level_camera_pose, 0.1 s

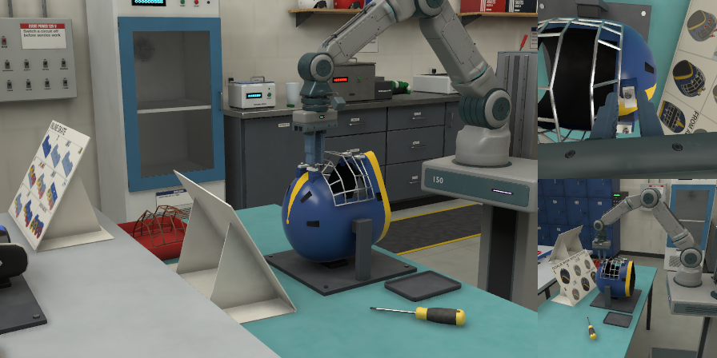R 110 282 1489, -1 100 0, -77 0 -63, 20. Base. Camera 1331, 0 22 98, 100 1 0
R528570622499600500423500437020 B500500500

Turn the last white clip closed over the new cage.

R527571622499600500423499437020
